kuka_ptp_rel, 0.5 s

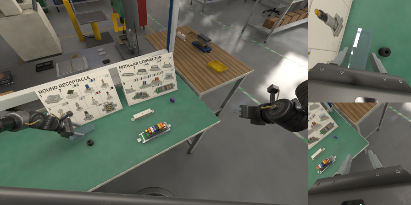R joints 104 63 -122 136 -54 -44 -28, 481 -360 341, 61 0 -79, -1 -100 0, 50. L joints 53 57 -103 64 -23 19 -133, 487 487 51, 25 -37 -90, -82 -57 0, 66. Torso joints 940. Base. Head 3 52. Camera 126 4 828, 62 3 -79, 5 -100 0

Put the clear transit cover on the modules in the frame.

R: PTP_REL {A1 -0.01, A2 -0.06, A3 0.00, A4 -0.04, A5 -0.01, A6 0.02, A7 0.03}
L: PTP_REL {A1 -1.67, A2 -2.14, A3 -0.06, A4 -3.89, A5 1.33, A6 1.67, A7 -0.22}
